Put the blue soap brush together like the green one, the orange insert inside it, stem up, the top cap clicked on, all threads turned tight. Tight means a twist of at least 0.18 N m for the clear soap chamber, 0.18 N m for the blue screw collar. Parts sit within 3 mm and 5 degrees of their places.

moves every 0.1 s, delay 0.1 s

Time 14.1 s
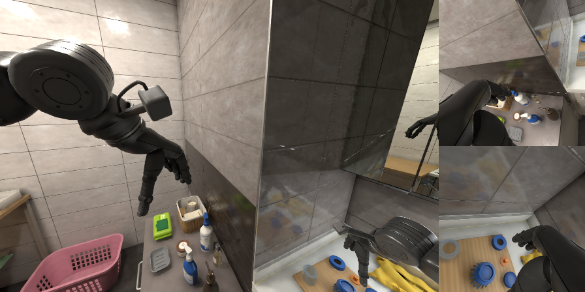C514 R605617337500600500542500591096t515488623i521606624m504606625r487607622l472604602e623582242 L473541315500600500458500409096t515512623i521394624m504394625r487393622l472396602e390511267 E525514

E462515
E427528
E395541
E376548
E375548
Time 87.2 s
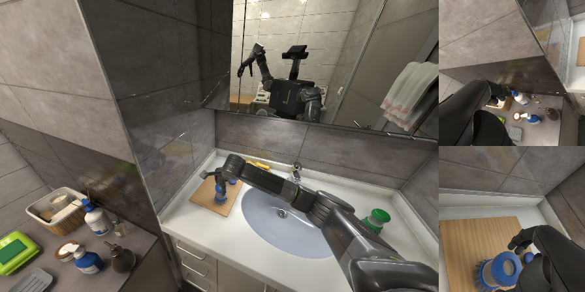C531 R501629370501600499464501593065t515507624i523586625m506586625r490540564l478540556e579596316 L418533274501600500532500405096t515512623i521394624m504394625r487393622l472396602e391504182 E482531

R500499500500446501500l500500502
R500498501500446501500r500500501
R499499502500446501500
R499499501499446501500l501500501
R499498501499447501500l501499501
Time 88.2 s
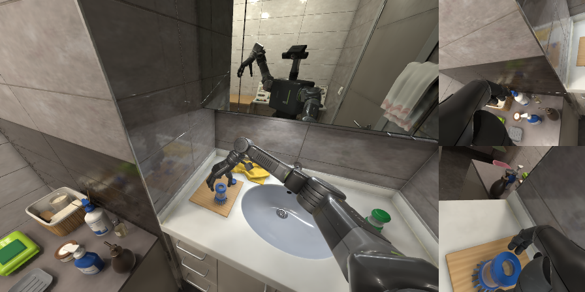C531 R501628370500600500403500476064t515507624i523586625m506586625r490540566l479539559e573588321 L418533274500600500532500405096t515512623i521394624m504394625r487393622l472396602e392504182 E482531

hold
hold
hold
R501500499500498500500t500503500i500498500m500497500
R501499499500497500500t500505500i500495500m500495500
Rt500505500m500495500
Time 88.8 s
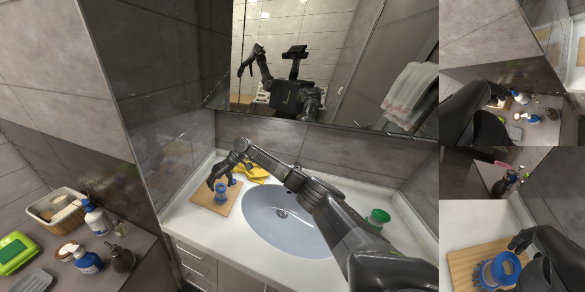C531 R501628370500600500403500475063t515508624i523586625m506586625r490540566l479539559e572588322 L418533274500600500532500405096t515512623i521394624m504394625r487393622l472396602e391504182 E482531

R500499500t500505500i500495500m500495500
Rt500504500i500495500m500495500
Rt500504500i500495500m500495500
Rt500504500i500495500m500495500
Rt500504500i500498500m500498500r500500499
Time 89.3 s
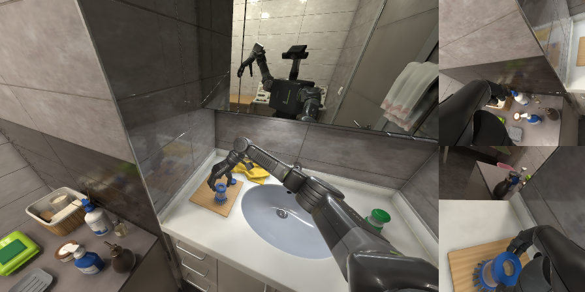C531 R501628370500600500404500473049t515514624i523578626m506578625r490540566l479539559e572587322 L418533274500600500532500405096t515512623i521394624m504394625r487393622l472396602e391504182 E482531

R501503500500503500500t501516498i500493499m500493498r500500497l500501498
R501506500500507500500t502528494i499488498m500488496
R501506500500515500500t502530492i499486497m500486495r500500497l501500497
R501505500500523500500t503531492i498484497m500484496r500500497l501500498
R501505500500537499500l501500498
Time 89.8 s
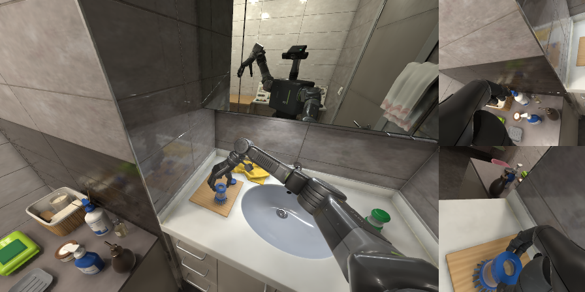C531 R501629370500600500402500481045t515517624i524577625m506577625r490540564l479539557e574588321 L418533274500600500532500405096t515512623i521394624m504394625r487393622l472396602e391504182 E482531

R501505501500547499500r500500497l500500498
R501505500500552500500r500500497l500500498
R502505500500553501500e515514486
R502505500500555501500t504531492r500501497l500501498e504518489
R501505500500555500500
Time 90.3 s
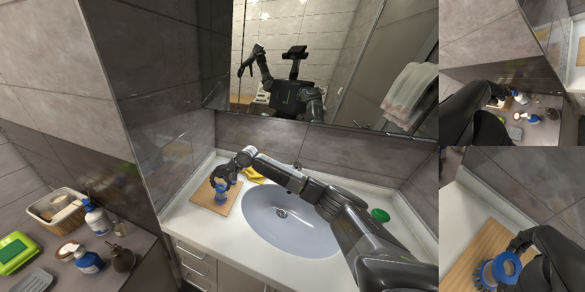C531 R501629371501600500413501550045t514517624i524576625m507576625r491540559l479539554e585591316 L418533274500600500532500405096t515512623i521394624m504394625r487393622l472396602e391504182 E482531

R501505500500556500500
R501505500500556500500r499501499l500501499
R501505500499557500500
R500505500499555499500e459509509
R500505500500547499500t504531492r500501499l500501499e462504509
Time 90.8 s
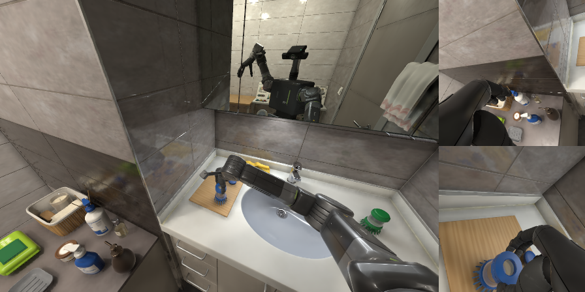C531 R501629370499600500485500599045t515517624i524576625m507576625r490541557l478541552e576599315 L418533274500600500532500405096t515512623i521394624m504394625r487393622l472396602e391504182 E482531

R501504500500536499500
R501504500500522499500
R501504500
hold
hold
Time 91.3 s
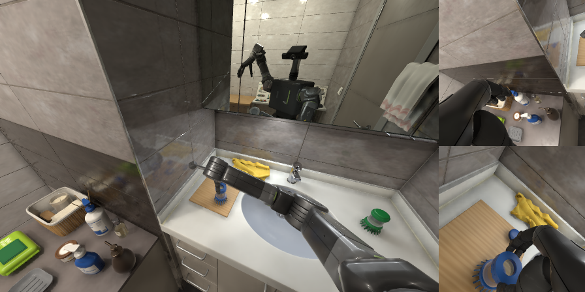C531 R501629370499600500535500594045t515517624i524576625m507576625r490542556l478542551e564600318 L418534274500600500532500405096t515512623i521394624m504394625r487393622l472396602e392504182 E482531

R501503500499499499500t503518497i499491499m499491498
R501501500499498500500t500502500i500499500m500499500
R501500500t500499500i500501500m500501500
R500498500500498500500t499499500i500501500m501501500
R500498500500497500500t500499500i500502500m500502500
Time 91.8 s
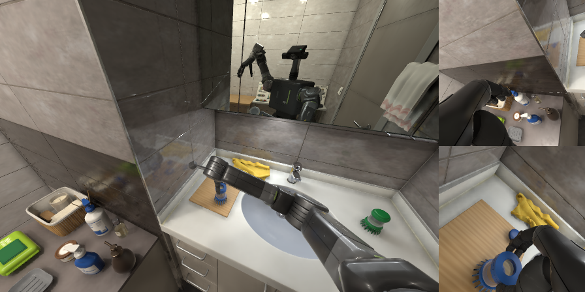C531 R501629370500600499534501594049t515514624i525578625m506578625r490542556l478542551e564600317 L418533274501600500532500405096t515512623i521394624m504394625r487393622l472396602e391504182 E482531

R500498500500494500500t500498500i500502500m500502500
R501499500500486500500t500492500i500508500m500508500r500499502l500499501
R501499500500477500500i499507500r500498506l501498505
R501500501500464500500t500495500r500499506l500498503
R501500501500454500500l501498505
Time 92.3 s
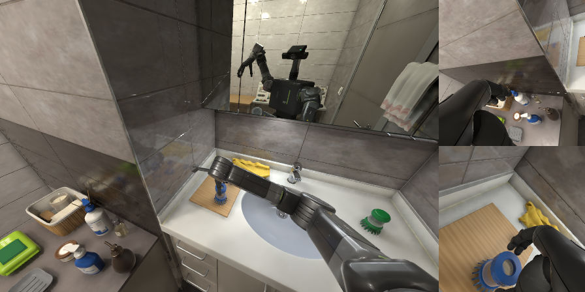C531 R501629370500600499513501599063t515507625i524586626m507585625r490540560l479540554e568599317 L418533274501600500532500405096t515512623i521394624m504394625r487393622l472396602e392504182 E482531

R501500500500448501500r500500502l500499504e540486493
R500499500500446501500r500500502
R500498500500446501500t500501500r500500502l500500502
R500498501500446501500r500500502
R500499501500446501500r500500502l501500501
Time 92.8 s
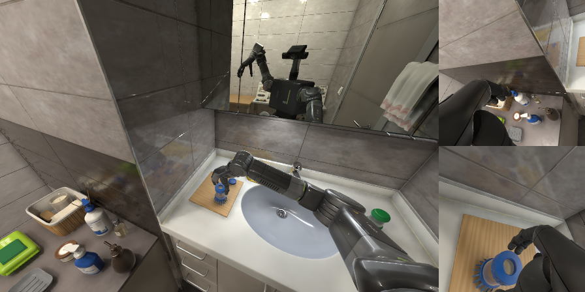C531 R501629370502600500434501575064t515507624i524586626m507586625r490540564l478539559e583593315 L418533274500600500532500405096t515512623i521394624m504394625r487393622l472396602e391504182 E482531

R499499501500446501500
R499499501500446501500
R499499501499447501500
R499499500499455501500
R499498500500466501500
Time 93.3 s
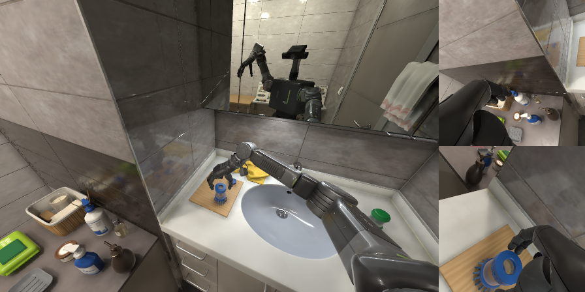C531 R501629370501600500400501499064t515507624i524586626m507586625r490540566l479539559e579589318 L418533274500600500532500405096t515512623i521394624m504394625r487393622l472396602e391504182 E482531

R500498500500481501500
hold
hold
hold
hold
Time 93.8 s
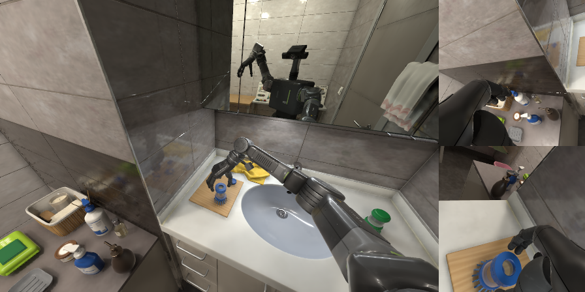C531 R501628370500600500403500475064t515507624i524586626m507586625r490540566l479539559e572588321 L418533274500600500532500405096t515512623i521394624m504394625r487393622l472396602e391504182 E482531

R501500500501498500500t500505500i500496500m500495500
R501500500501497499500
Ri500495500m500495500
R500499500500499500500t500504500i500495500m500495500
Rt500504500i500495500m500495500
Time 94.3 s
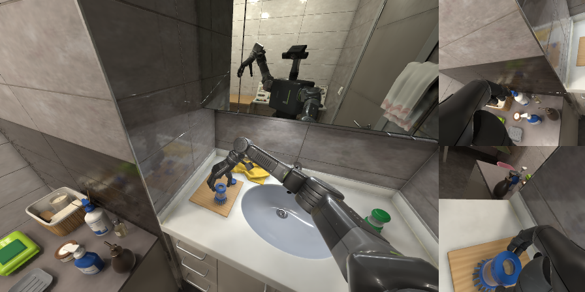C531 R501628370501600501404501473055t515512624i524581626m507581625r490540566l479539559e572588322 L418533274500600500532500405096t515512623i521394624m504394625r487393622l472396602e391504182 E482531

Rt500504500i500495500m500495500
Rt500504500i500495500m500495500
Rt500505499i500498499m500497499
R500503500500503500500t501517497i499493499m499493498r500500498l500500498
R501507500500507500500t502528494i499488498m499488496r500500497
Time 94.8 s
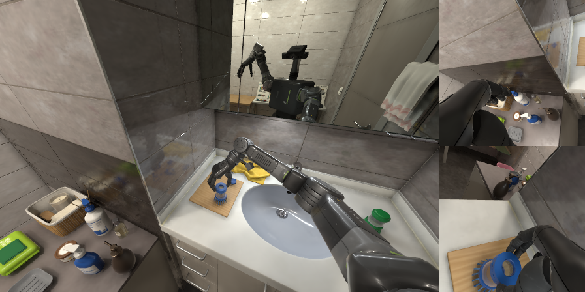C531 R501628370500600500404500473048t515515624i524577625m507576625r490540566l479539559e572588322 L418533274500600500532500405096t515512623i521394624m504394625r487393622l472396602e391504182 E482531

R501506500500515500500t502529493i499486498m499486496l501500497
R501505499500524500500t503530493i499484497m500485496r500500497
R501505499499537499500r500500497l501500497
R502505500499547499500i498484497m500485496
R502505500499552500500r500500497l500500498
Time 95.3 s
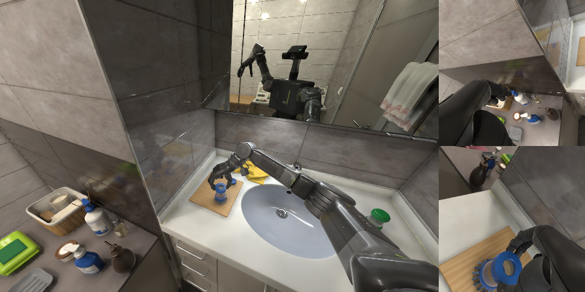C531 R501629371501600500400501510045t514516624i524576625m506576625r490540561l480539555e578590319 L418533274501600500532500405096t515512623i521394624m504394625r487393622l472396602e391504182 E482531

R502505499500554500500l500500498
R501505499500554500500
R501505499500555500500r500501498l500501498
R501505499500555500500
R500505499500556500500
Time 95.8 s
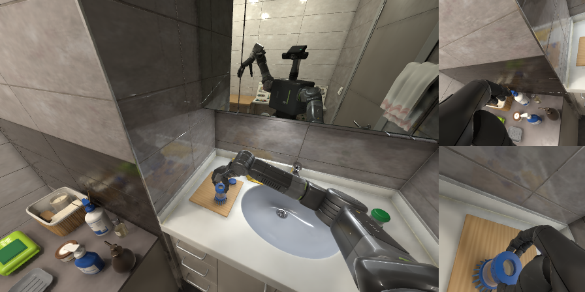C531 R501629371500600500443500582045t515516624i524577625m506576625r491541558l479540552e584593315 L418533274500600500532500405096t515512623i521394624m504394625r487393622l472396602e391504182 E482531

R500505500500556500500r499501499l500501499
R500505500500556499500e458513508
R501504499500547499500
R500504499500536499500t504531492r500501499l500501499
R500504500500521499500
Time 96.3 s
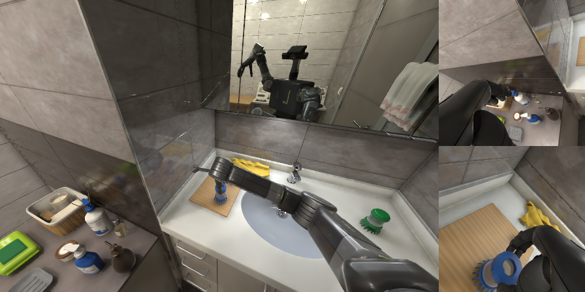C531 R501629370499600500523500597045t514516624i524576625m506576625r490542557l478541551e569599318 L418533274500600500532500405096t515512623i521394624m504394625r487393622l472396602e392504182 E482531

R500504500499510499500
R501504500
hold
hold
R501502500500499500500t503517497i499491499m500492498
R501501500500498500500t500502500i500499500m500499500
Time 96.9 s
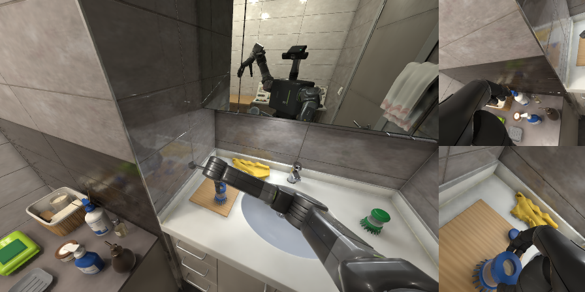C531 R501629370500600500535500594045t515516624i524576625m506576625r490542556l478542550e564600318 L418533274500600500532500405096t515512623i521394624m504394625r487393622l472396602e391504182 E482531

R500499500t500499500i500501500m500501500
R500498500500498500500t499499500i500502500m500502500
R500498500500497500500t499499500i500502500m500502500
R500499500500493500500t500498500i500502500m500502500
R500499500500485500500t500492500i500507500m500507500r500498502l500499501
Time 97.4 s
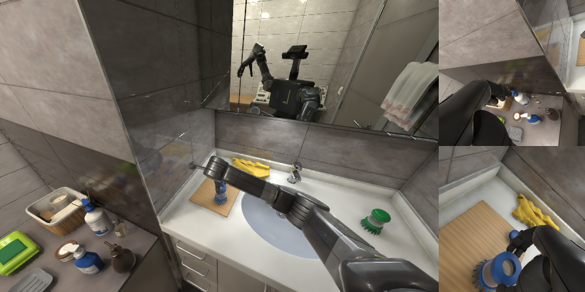C531 R501629370500600500532500595050t514514624i524579625m506578625r490542556l478542550e565599318 L418533274501600500532500405096t515512623i521394624m504394625r487393622l472396602e392504182 E482531

R501500500500475500500m500507500r500498506l501498505
R501500500500460500500t500495500m500506500l500498504
R501500500499448500500l500500504e543486493
R501499501500440501500t501501500r500500502l500499504
R501498501500439501500r500500502l501499504
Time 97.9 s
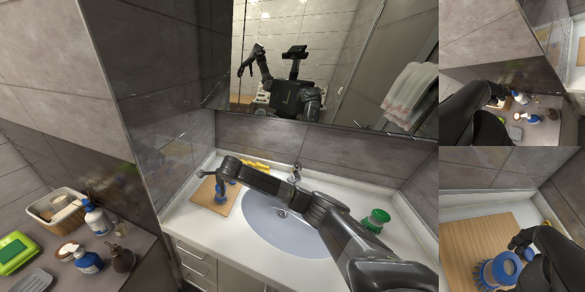C531 R501629370501600499475501597065t514506624i524586625m506586625r490540562l478540555e576597316 L418533274501600500532500405096t515512623i521394624m504394625r487393622l472396602e391504182 E482531

R500498501500442501500r500500502e523480499
R500498501500446501500r500500502
R500498501500448502500r500500502l500500501
R500499501500449502500r500500502
R499499501500451501500
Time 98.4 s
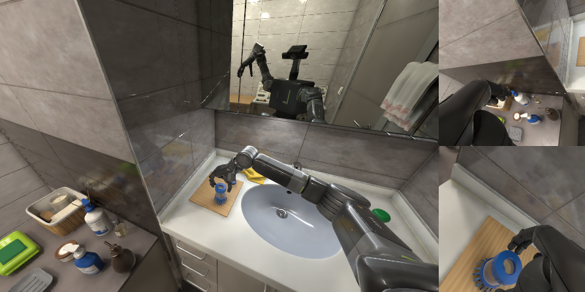C531 R501629370501600500408501539064t515507624i524586625m506586625r490540565l479539559e585589316 L418533274500600500532500405096t515512623i521394624m504394625r487393622l472396602e391504182 E482531

R499499500500457501500
R499499500500467501500
R499499500500481500500
hold
hold
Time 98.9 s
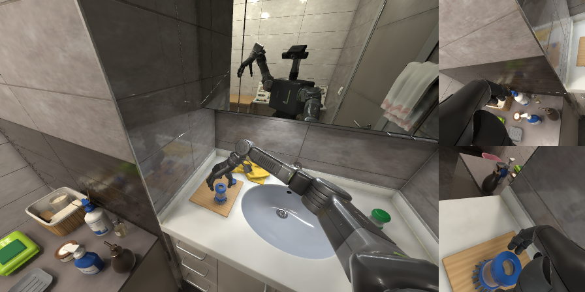C531 R501629370500600500401500486064t515507624i524586625m506586625r490540566l478539560e576588320 L418533274500600500532500405096t515512623i521394624m504394625r487393622l472396602e392504182 E482531

R501499499
hold
Rt500501500i500499500m500499500
R500499500500499500500t500505500i500495500m500495500
R500499500500498500500
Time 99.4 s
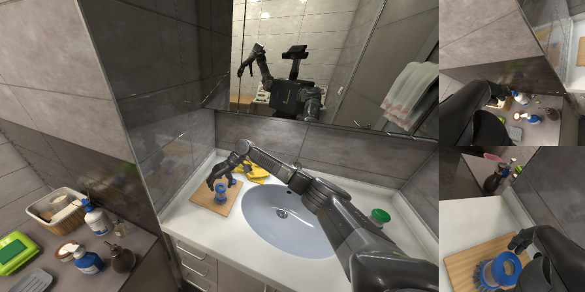C531 R501629370500600500401500486063t515508624i524585625m506586625r490540566l478539560e576587321 L418533274500600500532500405096t515512623i521394624m504394625r487393622l472396602e391504182 E482531

R500499500500498500500t500505500i500495500m500495500
Rt500504500i500495500m500495500
Rt500504500i500495500m500495500
Rt500504500i500495500m500495500
Rt500499500i499500500m500495500
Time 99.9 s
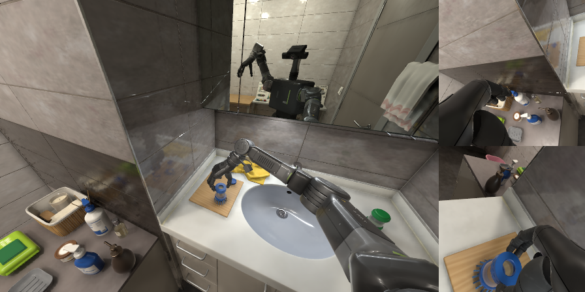C531 R501629370500600500401500484049t515514624i524578625m506578625r490540566l478539560e575587321 L418533274500600500532500405096t515512623i521394624m504394625r487393622l472396602e391504182 E482531

Rt500507499i499497499m500497499
R501503500500501500500t501519497i499491499m500493498r500500498l501501498
R501508500500503500500t502530493i499486497m500488496r500500497
R501511500500507500500t502530493i499485498m500487496l501500497
R501513500500512500500t502530493i499483497m499485496r500500497l500500497
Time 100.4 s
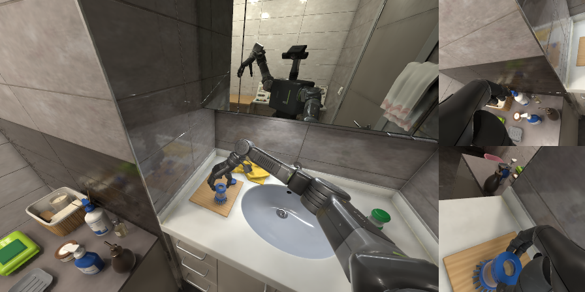C531 R501629370500600501401500486045t515516624i524577625m506576625r490540564l479540558e575588321 L418533274500600500532500405096t515512623i521394624m504394625r487393622l472396602e391504182 E482531

R501513500499518500500r500500497
R501513500499523499500t503531492i498484497r500500497l500500498
R502512501499533499500r500500497l501501498
R502512500499542499500
R502512500499549499500i498485497r500501497l500501498e516513486
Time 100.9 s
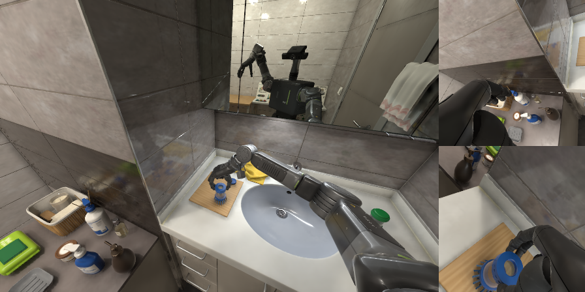C531 R501630371500600501403500523045t514516624i525576625m505575624r490540559l479540554e581589318 L418533274500600500532500405096t515512623i521394624m504394625r487393622l472396602e391504183 E482531

R502512500499552499500e506516489
R502512500499553499500
R502511499499554499500r499501499l500501498
R502511499499552500500
R502511499499549500500
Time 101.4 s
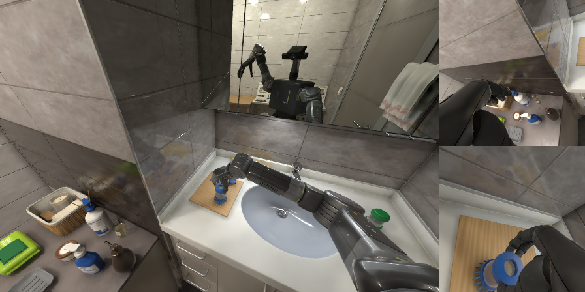C531 R501630371500600501452499588045t514516624i525576625m505575624r490541557l478541551e583594315 L418533274500600500532500405096t515512623i521394624m504394625r487393622l472396602e391504183 E482531

R502511499498543499500r500502499
R502511499498536499500e472509505
R502511500498531499500e476504506
R503510499499529499500e477503505
R503510499498526498500t512530493
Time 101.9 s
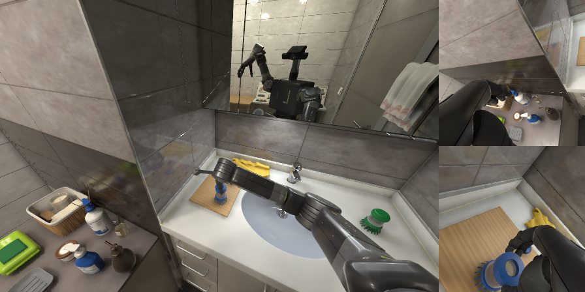C531 R501630371499600501511499599044t507517623i525575625m506576625r490543556l478542551e572599317 L418533274500600500532500405096t515512623i521394624m504394625r487393622l472396602e392504182 E482531

R503510499498521499500
R502510500498514499500
R501510499499508499500
hold
Rt512531493
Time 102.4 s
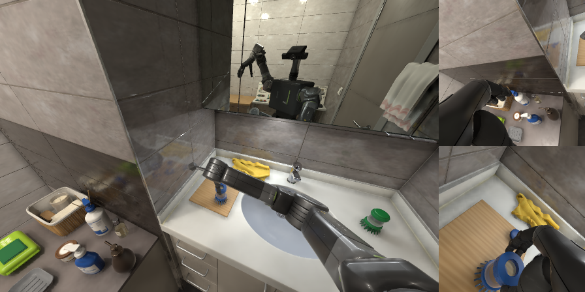C531 R501630371500600501535499594044t508516624i525575625m506576625r490543556l478542551e564600318 L418533274500600500532500405096t515512623i521394624m504394625r487393622l472396602e392504182 E482531

R502510500
R502509500t510523496i497489498m500488497
R502506500498498500500t503508499i499496499m500496499
R501502499498495500500t499500500i500501500m500501500
R501499499499494500500t500499500m500501500
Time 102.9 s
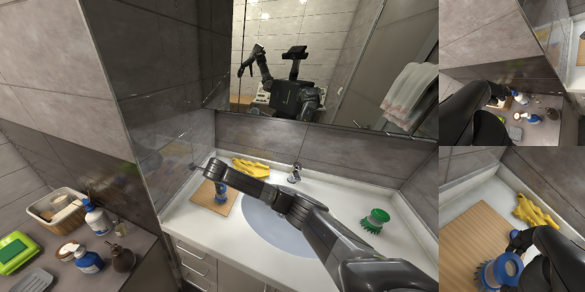C531 R501630371500600501533500594046t509515624i525576625m506577625r490543556l478542551e564600318 L418533274501600500532500405096t515512623i521394624m504394625r487393622l472396602e392504182 E482531

R501495500499495500500t500499500i500501500m500502500
R501495500t500498500i500502500m500502500
R501494500500499500500t501495500i500505500m500505500r500499501l500499501
R501490499t504496500i499505500r500499502l501497503
R502484501500499500500t505498501m500502501r500498506l500499504
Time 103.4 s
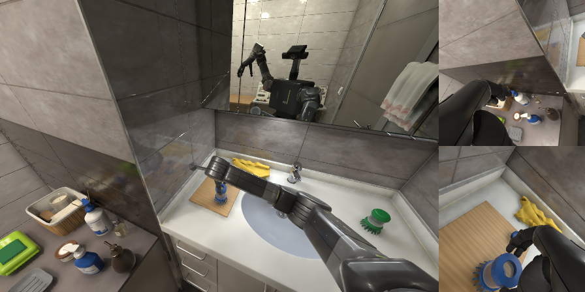C531 R501628370500600500528500596055t509511624i525580625m506581625r490543556l478541551e566599318 L418533274501600500532500405096t515512623i521394624m504394625r487393622l472396602e391504182 E482531

R506478510500495500500t504501501r500499504l500499503
R512478521500489500500r500497504l500500505
R521488535500484500500t502501500i499500501r500498504
R528502545500482500500l501500504
R531517550500482500500
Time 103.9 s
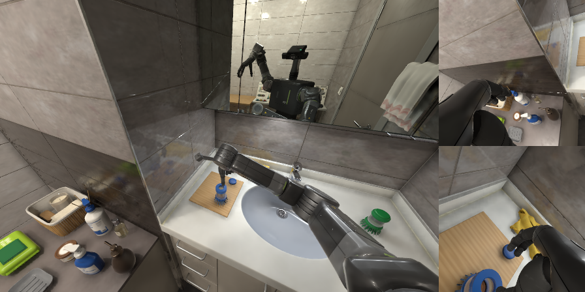C531 R506621379500600500513500599057t514511625i524583625m506582626r490539564l478539558e570594320 L418533274501600500532500405096t515512623i521394624m504394625r487393622l472396602e392504182 E482531

R529526548500482501500r500501501e517495497
R523533539500484501500r500501501
R517534528501487501500r500501501
R510531516501492500500
R505523507501495500500
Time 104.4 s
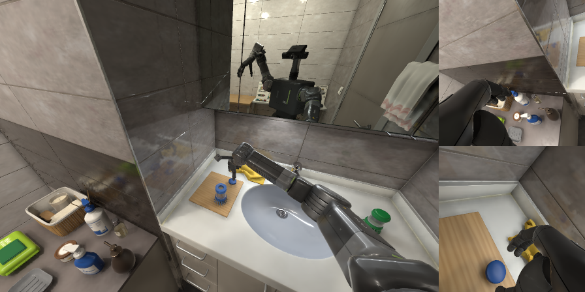C531 R517634397500600499488501599057t515511624i523582626m506582626r490540566l479539559e576592318 L418533274500600500532500405096t515512623i521394624m504394625r487393622l472396602e391504182 E482531

R501513502
hold
hold
hold
R500504500
R501508500
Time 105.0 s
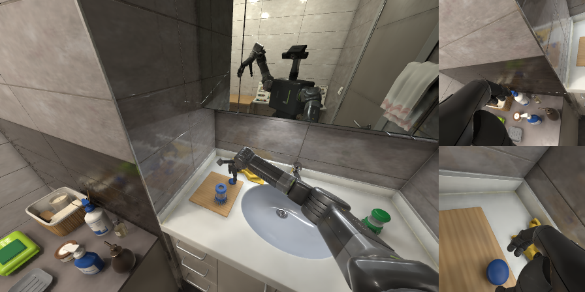C531 R518638398500600500485500599057t515511624i523582626m506582626r490540566l479539559e576594317 L418533274500600500532500405096t515512623i521394624m504394625r487393622l472396602e391504182 E482531

R500513499
R500514499
R500514500
R500511500
R500507500
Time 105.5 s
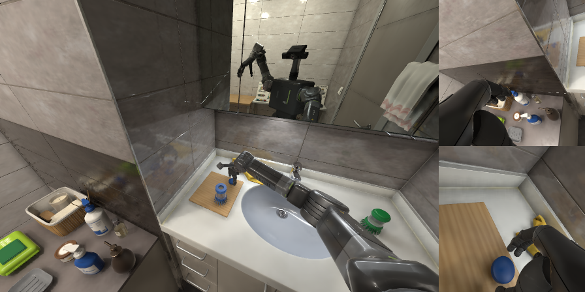C531 R518644398500600500485500599057t515511624i523582626m506582626r490540566l479539559e575597316 L418533274500600500532500405096t515512623i521394624m504394625r487393622l472396602e391504182 E482531

R500504500
R500502500
hold
hold
hold
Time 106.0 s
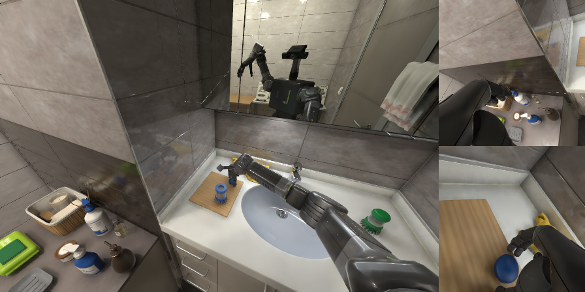C531 R518646398500600500485500599057t515511624i523582626m506582626r490540566l479539559e575597316 L418533274500600500532500405096t515512623i521394624m504394625r487393622l472396602e391504182 E482531

Rt500505500i500496500m500495500
hold
Rt500505500i500495500m500495500
Rt500504500i500495500m500494500
Rt500504500i500494500m500494500
Rt500504500i500494500m500494500
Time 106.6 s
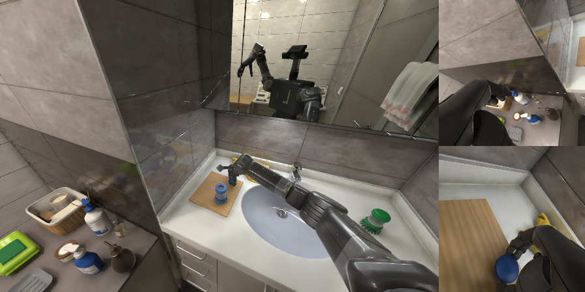C531 R518646398500600500485500599043t515517624i523576626m506575626r490540566l479539559e575597316 L418533274500600500532500405096t515512623i521394624m504394625r487393622l472396602e391504182 E482531

Rt500504500i500494500m500494500
Rt500503499i500498499m500498499
Rt501511498i500495499m500495498r500500498l500500499
Rt501519496i499492498m500493497r500500497l500500497
R500496500t501521496i499490498m500491497
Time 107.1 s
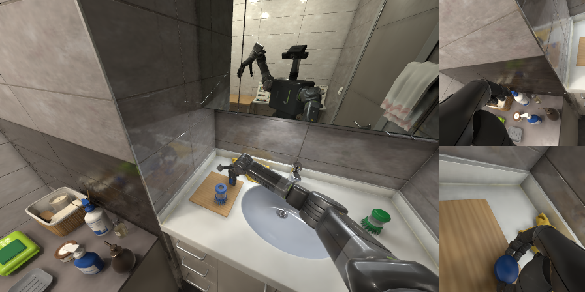C531 R518646398500600500485500599039t515518624i524572625m506571625r490540565l479539559e575597316 L418533274500600500532500405096t515512623i521394624m504394625r487393622l472396602e391504182 E482531

R500489500t501521496i499489498m500489497r500500497l501500497
R499478497r500500497
R495468491l501501498
R490461482r500500497l500500498e508488503
R484457471e508488503
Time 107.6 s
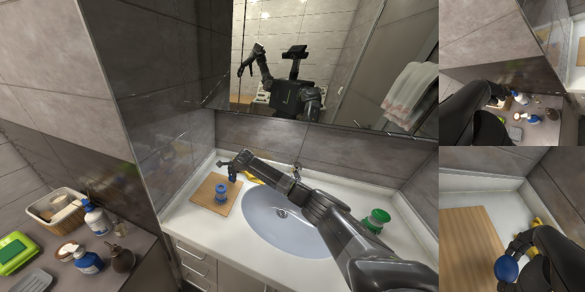C531 R517638396500600500485500599037t515519624i524571626m507571626r490540560l479540555e576596316 L418533274500600500532500405096t515512623i521394624m504394625r487393622l472396602e391504182 E482531

R478458462r500501497l500500498
R474463455
R473472454
R475482457499501500500t502521495r499501499l500501499
R480494466
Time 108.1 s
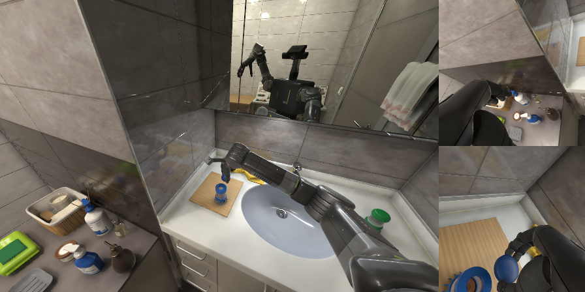C531 R506621378500600501485500599037t515519624i524571626m507571626r490541557l479540552e578592318 L418533274500600500532500405096t515512623i521394624m504394625r487393622l472396602e391504182 E482531

R487505478
R493509488r500501499l500501499
hold
hold
R500499500
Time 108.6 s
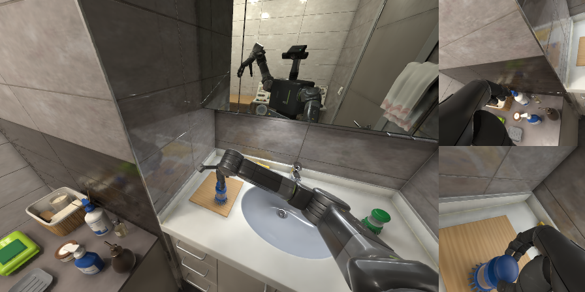C531 R502623370500600500486500599037t515519624i524571626m507571626r490542556l478542551e576595317 L418533274500600500532500405096t515512623i521394624m504394625r487393622l472396602e391504182 E482531

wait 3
R501501500
R501502500
R501504499
R501505499
R501505500
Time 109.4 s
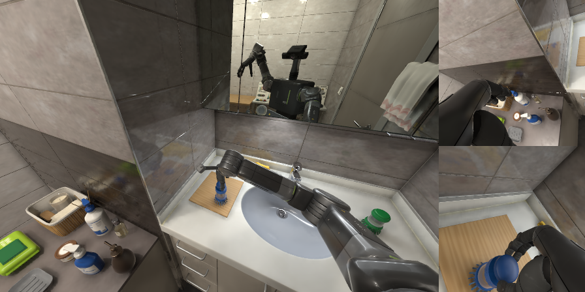C531 R502624370500600500486500599037t515519624i524571626m507571626r490542556l478542551e576595317 L418533274500600500532500405096t515512623i521394624m504394625r487393622l472396602e391504182 E482531

R501505500
hold
R500502500
hold
hold
hold
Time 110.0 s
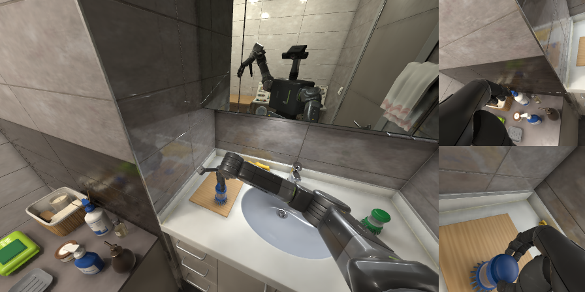C531 R502625370500600500486500599037t516519624i524571626m507571626r490542556l478542551e576596316 L418533274500600500532500405096t515512623i521394624m504394625r487393622l472396602e391504182 E482531

hold
hold
R500501500
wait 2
R500500500500499500500t501511499i499495499m500495499
R500500500500497500500t500501500i500499500m500500501
Rt500499500i500501500m500501500
R501499500t500499500i500502500m500502500
R500496500500501500500t500499500i500502500m500503500
